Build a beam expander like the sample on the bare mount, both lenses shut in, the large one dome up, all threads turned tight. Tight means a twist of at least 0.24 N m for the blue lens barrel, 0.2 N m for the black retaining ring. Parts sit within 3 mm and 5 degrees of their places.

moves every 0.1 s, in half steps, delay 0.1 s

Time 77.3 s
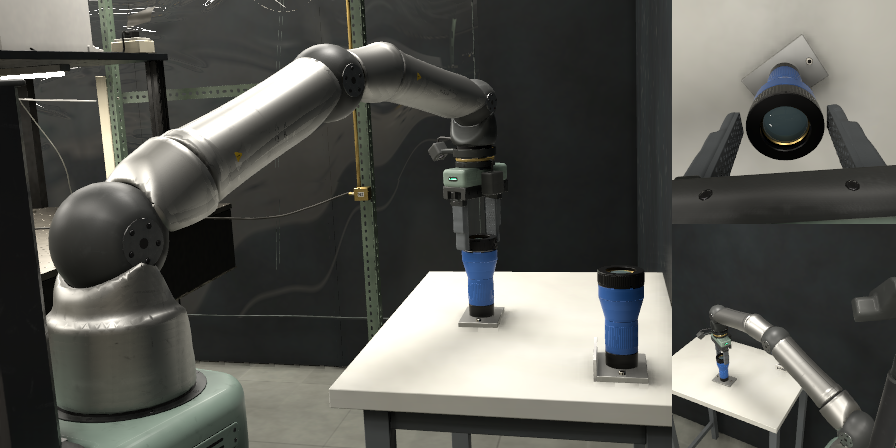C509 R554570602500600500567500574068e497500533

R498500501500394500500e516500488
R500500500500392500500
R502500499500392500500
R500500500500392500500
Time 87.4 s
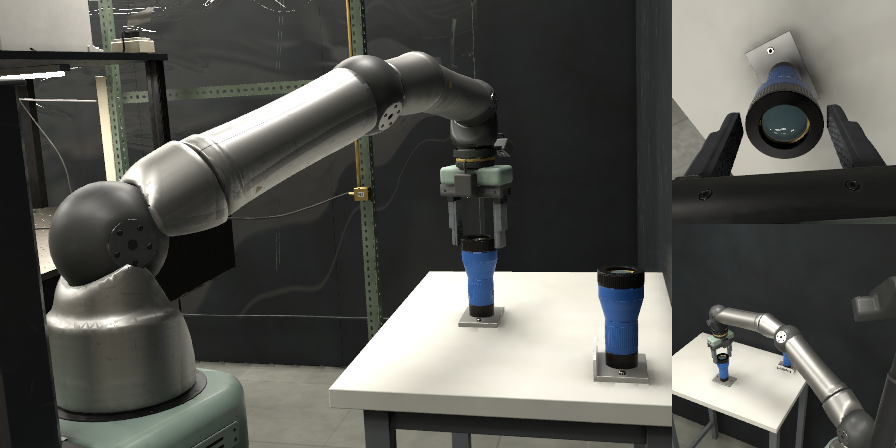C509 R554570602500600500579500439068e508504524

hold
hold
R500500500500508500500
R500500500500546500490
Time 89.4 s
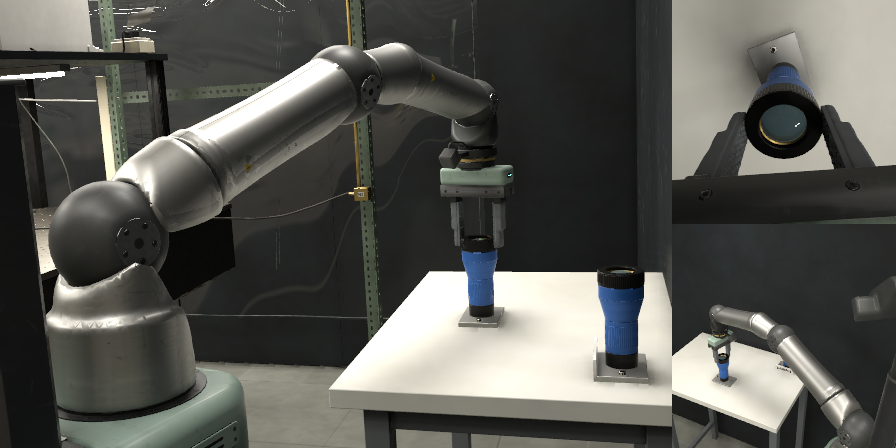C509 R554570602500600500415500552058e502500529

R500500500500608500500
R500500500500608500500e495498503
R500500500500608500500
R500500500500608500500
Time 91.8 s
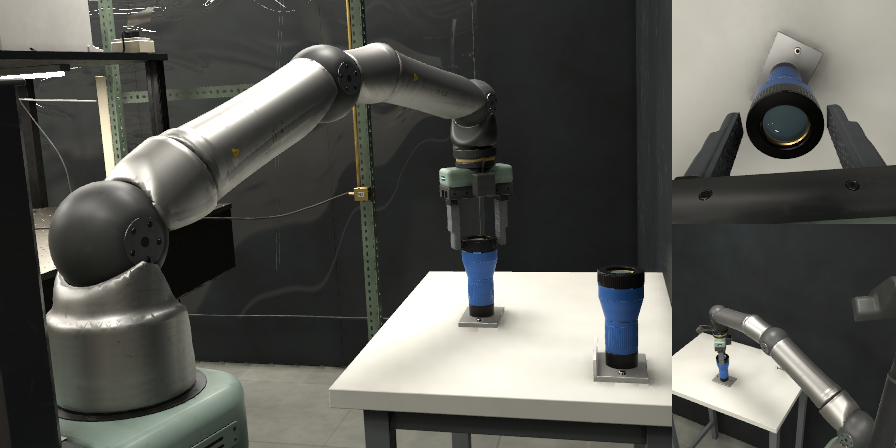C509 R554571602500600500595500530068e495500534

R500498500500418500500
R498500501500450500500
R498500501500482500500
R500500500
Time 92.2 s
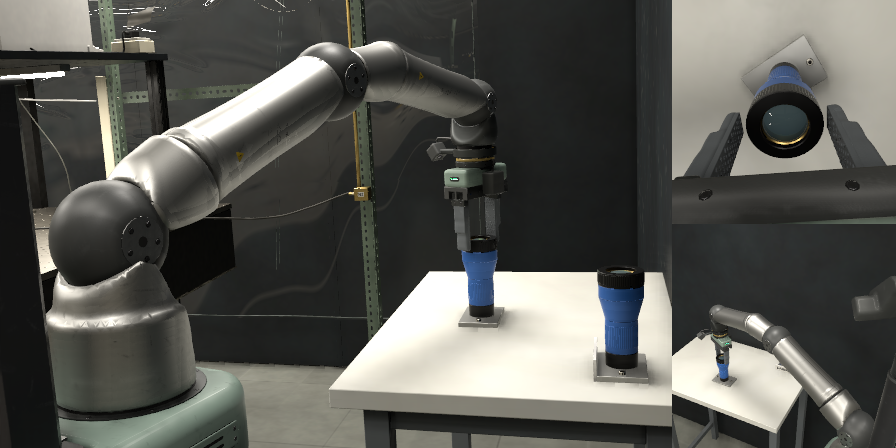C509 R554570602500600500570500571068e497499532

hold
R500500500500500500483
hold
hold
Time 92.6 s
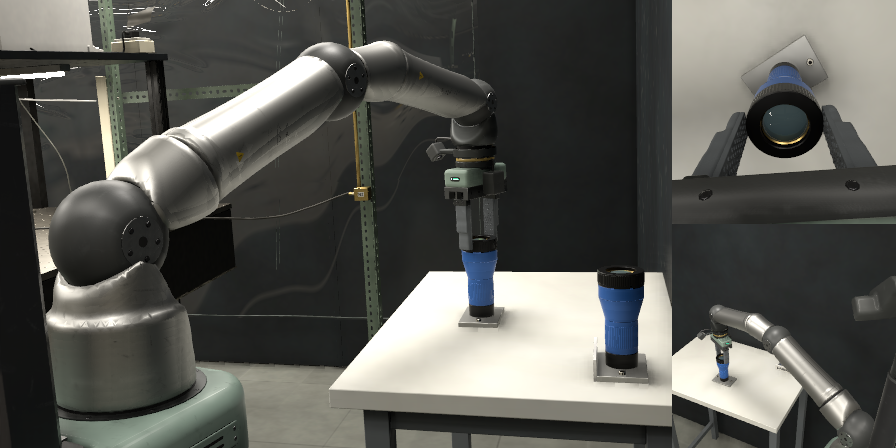C509 R554570602500600500570500571058e497499532

hold
R500500500501508502500
R500500500501540502500
R500500500500574500490
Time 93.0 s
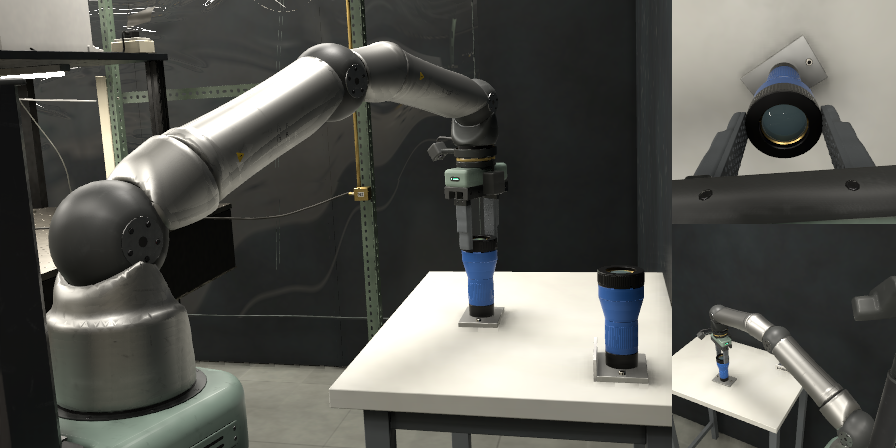C509 R554570602500600500574500567058e498499532

R500500500500590500500
R500500500500594500500
R500500500500594500500
R500500500500588500500
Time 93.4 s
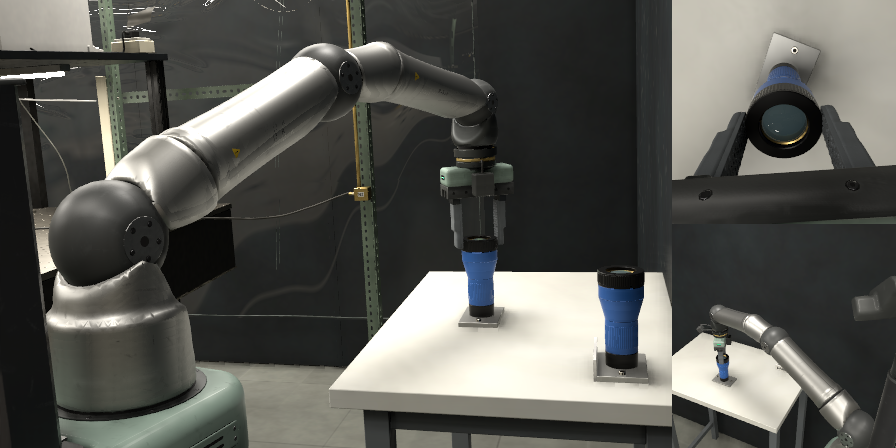C509 R554570602500600500600500506058e496499534

R500500500500556500500
hold
hold
hold
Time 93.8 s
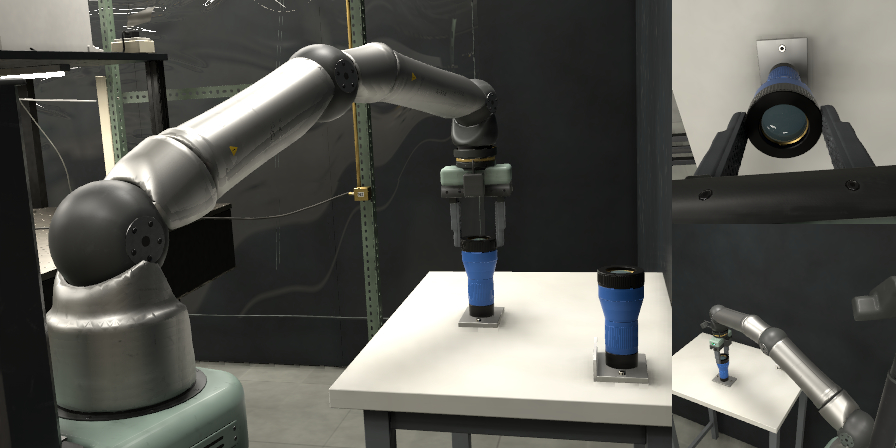C509 R554570602500600500596500474058e495499535

R500500500500502500526
hold
hold
hold
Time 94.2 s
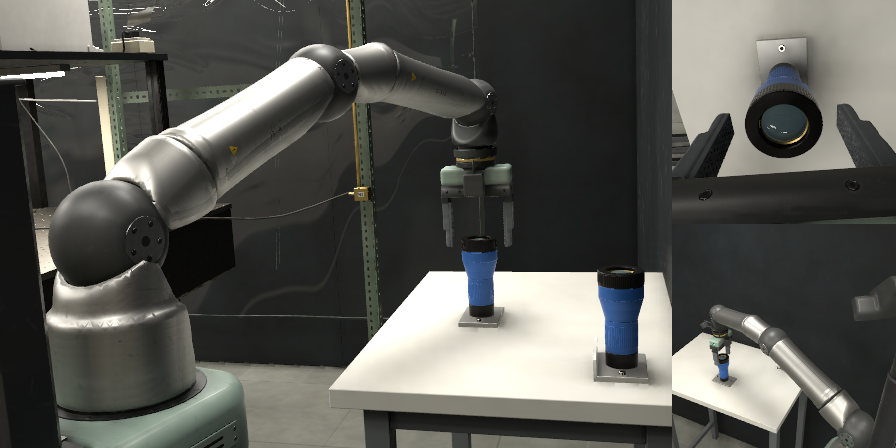C509 R554570602500600500596500473084e495499535

R500488500
R500468500
R493446492
R483432480
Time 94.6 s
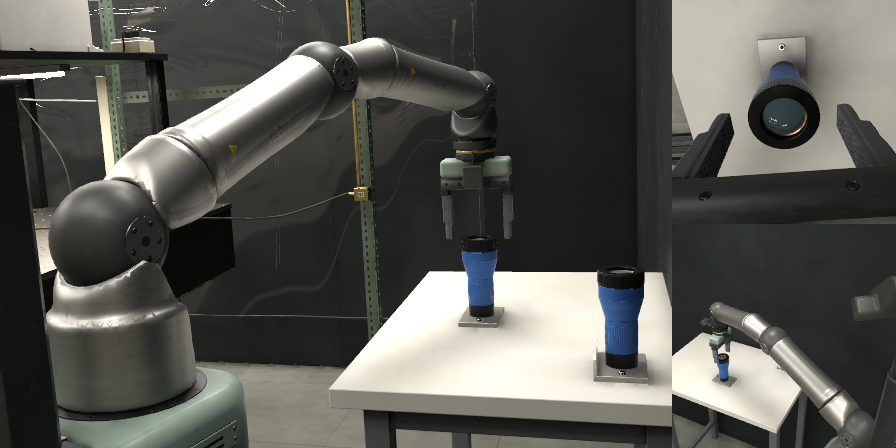C509 R554566602500600500596500473084e494499534

R471436464
R457454449
R455470445
R466480455
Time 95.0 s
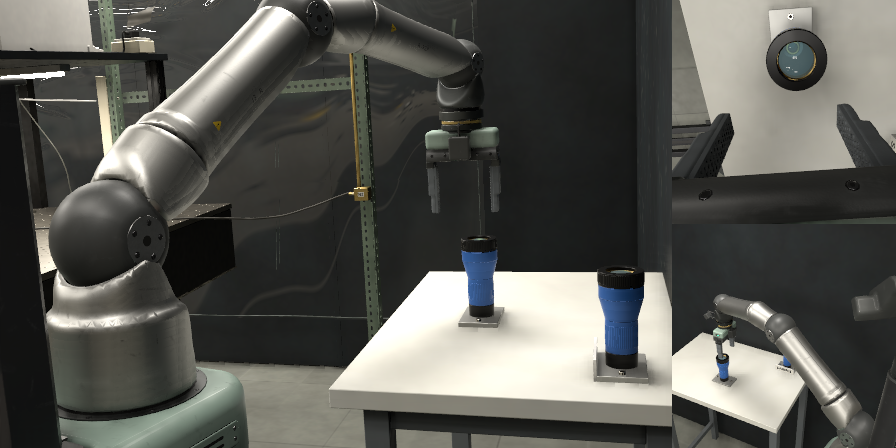C509 R547554593500600501596500473084e487482528

R480490475498500501500
R492496491
hold
hold
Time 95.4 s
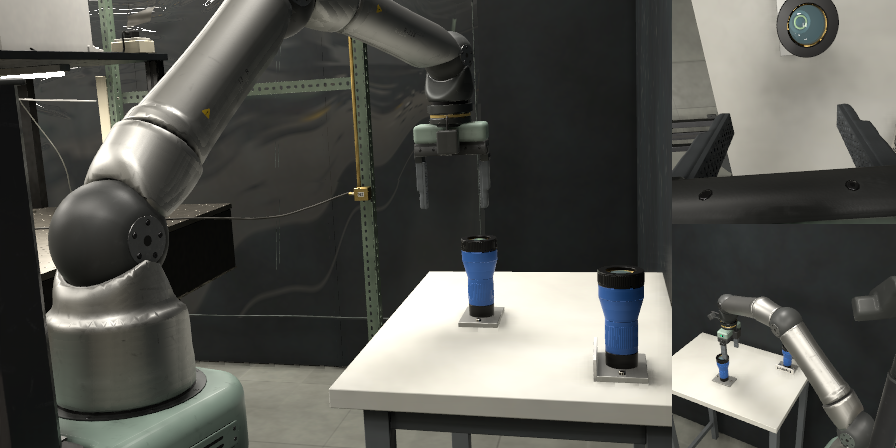C509 R543552588500600500596500473084e483473524

hold
hold
hold
hold
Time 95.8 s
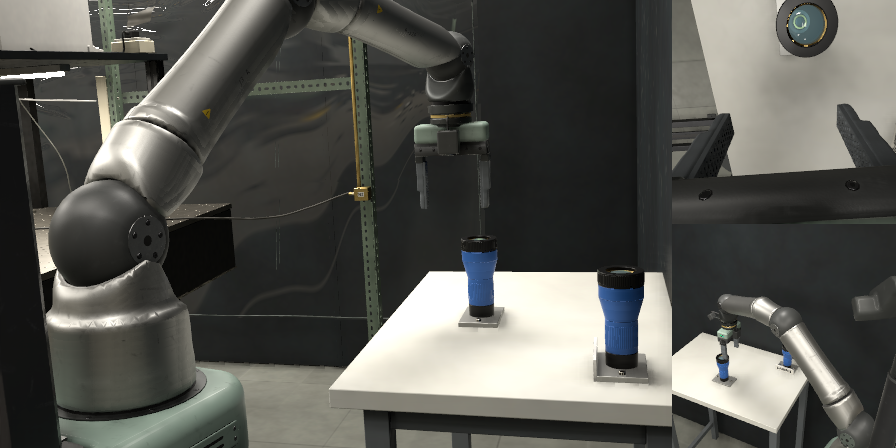C509 R543552588500600500596500473084e483473524

hold
hold
hold
hold
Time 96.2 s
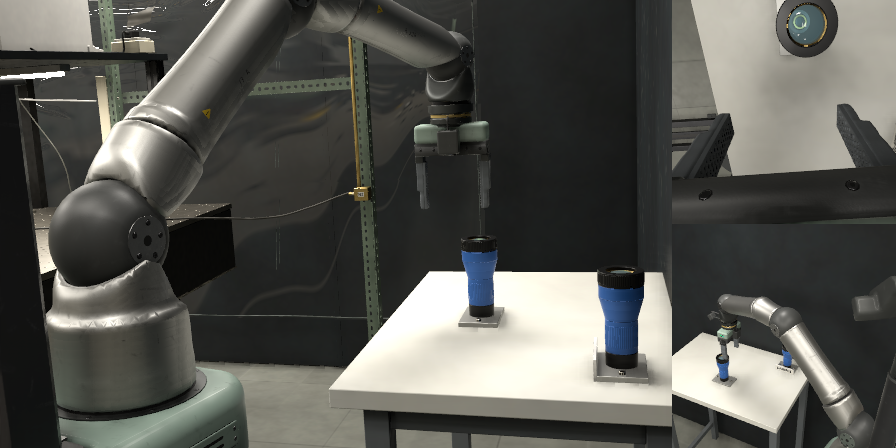C509 R543552588500600500596500473084e483473524

done
